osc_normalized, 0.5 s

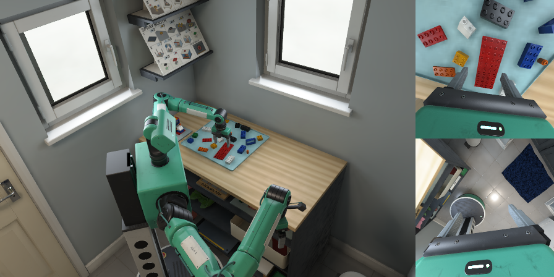R 447 -366 272, 0 0 -100, 0 -100 0, 110. L 422 474 66, -1 0 -100, 76 -65 0, 78. Base. Camera 123 -1094 1374, 11 78 -62, 98 -20 -8

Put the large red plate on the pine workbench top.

[0.000, 0.000, 0.000, 0.000, 0.000, 0.000, -1.00, 0.025, -0.027, -0.106, -0.001, 0.001, -0.013, -0.42, 0.000, 0.000, 0.000]
